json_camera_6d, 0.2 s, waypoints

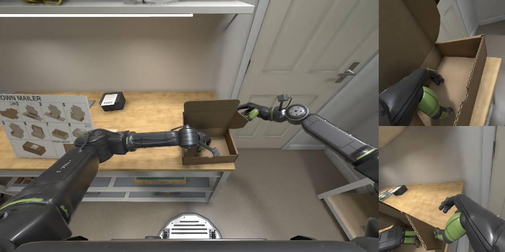R 223 -41 604, -81 44 38, -9 -74 67, 47, tips 12 18 124, 24 80 125, 6 80 125, -10 40 67, -21 39 60. L 68 114 632, 1 67 74, -57 61 -55, 67, tips 15 -4 124, 24 -86 125, 6 -87 125, -10 -40 66, -21 -39 60. Base. Head 0 48. Camera 1422, 0 -67 -74
{"right": {"position": [0.223, -0.041, 0.604], "rotation": [-0.577, -0.504, -0.642, -0.093, -0.741, 0.666], "gripper": 0.047, "thumb": [0.012, 0.018, 0.124], "index": [0.024, 0.080, 0.125], "middle": [0.006, 0.080, 0.125], "ring": [-0.010, 0.040, 0.067], "little": [-0.021, 0.039, 0.060]}, "left": {"position": [0.068, 0.114, 0.632], "rotation": [0.823, 0.417, -0.386, -0.568, 0.615, -0.547], "gripper": 0.067, "thumb": [0.015, -0.004, 0.124], "index": [0.024, -0.086, 0.125], "middle": [0.006, -0.087, 0.125], "ring": [-0.010, -0.040, 0.066], "little": [-0.021, -0.039, 0.060]}, "base": [0.000, 0.000, 0.000], "head": [-0.002, 0.837]}

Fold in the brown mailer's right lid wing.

{"right": {"position": [0.196, -0.028, 0.595], "rotation": [-0.574, -0.507, -0.643, -0.098, -0.737, 0.669], "gripper": 0.053, "thumb": [0.016, 0.011, 0.125], "index": [0.024, 0.080, 0.125], "middle": [0.006, 0.080, 0.125], "ring": [-0.010, 0.040, 0.067], "little": [-0.021, 0.039, 0.060]}, "left": {"position": [0.065, 0.126, 0.641], "rotation": [0.825, 0.414, -0.385, -0.566, 0.594, -0.572], "gripper": 0.070, "thumb": [0.015, -0.007, 0.124], "index": [0.024, -0.091, 0.125], "middle": [0.008, -0.092, 0.127], "ring": [-0.010, -0.040, 0.066], "little": [-0.021, -0.039, 0.059]}, "base": [0.000, 0.000, 0.000], "head": [-0.002, 0.836]}
